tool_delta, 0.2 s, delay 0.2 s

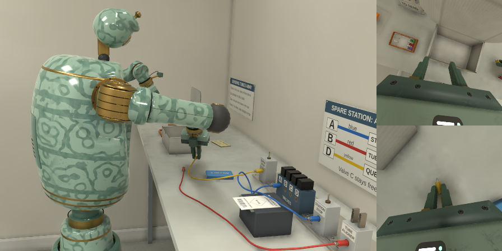R 51 465 1413, 10 94 32, 96 -1 -28, 11. L -129 312 1707, 49 85 17, 32 1 -95, 50. Base. Camera 506, 1 23 97, 100 -3 0

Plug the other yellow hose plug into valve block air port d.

R496526414493499518489 L500500500 B500500500
